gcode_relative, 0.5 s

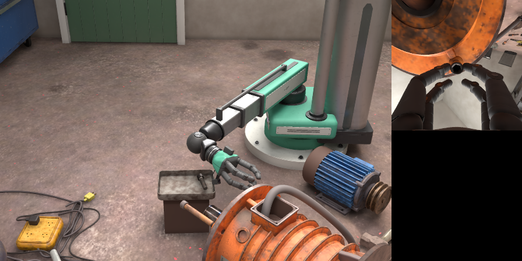R 253 745 310, -73 68 -14, -62 -72 -31, 21, tips 19 -18 147, 18 19 147, -18 17 147, -18 -17 147. Camera 349 1907 1184, 6 -86 -51, -100 -6 -1

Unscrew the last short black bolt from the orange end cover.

G91 G1 X0.1 Y-0.1 Z0.3 A-0.2 B0.3 C0.0 S2.3
M100 (thumb) -0.4 17.2 -9.0
M100 (index) 0.0 -24.3 -12.6
M100 (middle) 0.0 -25.3 -13.1
M100 (ring) 0.0 25.3 -13.1
